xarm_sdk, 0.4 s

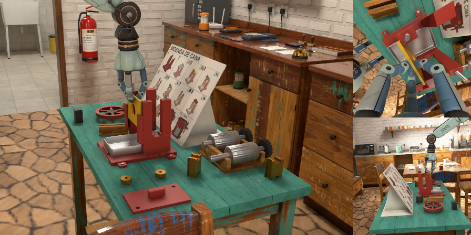R 454 -32 176, 6 -1 -100, 56 -83 4, 1, tips 0 -7 146, 10 7 147, -6 2 145. Base. Camera 105 -1174 540, 38 86 -34, 92 -39 2
arm.set_servo_cartesian([454.2, -32.2, 176.1, 177.8, -2.7, 33.8])
arm.set_gripper_position(4)
arm.move_thumb(0.0, -7.0, 145.7)
arm.move_index(10.4, 6.6, 147.3)
arm.move_middle(-5.6, 1.5, 145.0)
base.move(0.0, 0.0, 0.0)

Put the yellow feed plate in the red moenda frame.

arm.set_servo_cartesian([454.5, -32.3, 150.0, 177.7, -2.8, 33.8])
arm.set_gripper_position(116)
arm.move_thumb(0.0, 11.7, 133.9)
arm.move_index(-17.2, -10.1, 125.9)
arm.move_middle(18.8, -10.4, 126.0)
